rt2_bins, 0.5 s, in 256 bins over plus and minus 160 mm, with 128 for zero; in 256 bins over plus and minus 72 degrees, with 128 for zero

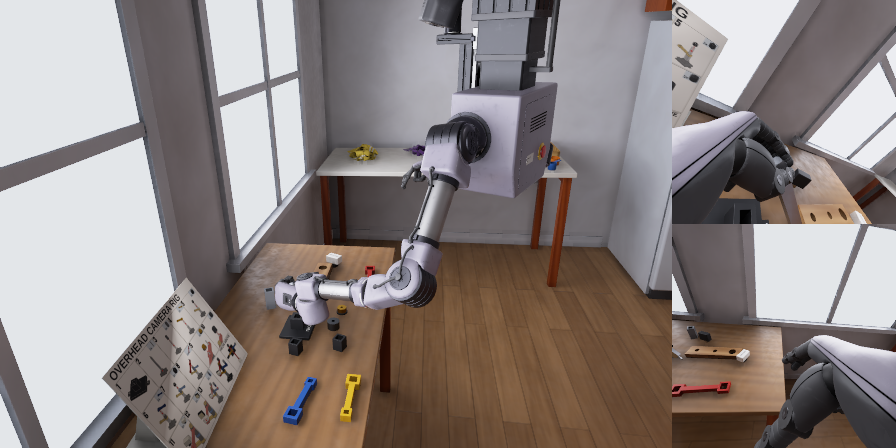R 460 -358 298, -7 46 -88, 99 15 0, 96, tips 15 -12 123, 26 105 124, 5 106 125, -11 40 66, -27 38 60. L 483 352 178, 48 -83 -28, -87 -49 -4, 5, tips 16 -40 122, 21 -55 123, 5 -66 124, -12 -43 56, -28 -40 51. Base. Camera -451 1242 897, 60 -71 -38, -78 -63 -5

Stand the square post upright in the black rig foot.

0 128 128 128 128 128 128 0 128 128 128 128 128 128 128 128 128 128 128 128 128 128 128 135 118 128 128 128 126 255 128 128 128 128 128 128 128 128 128 128 128 128 128 128 128 128 129 130
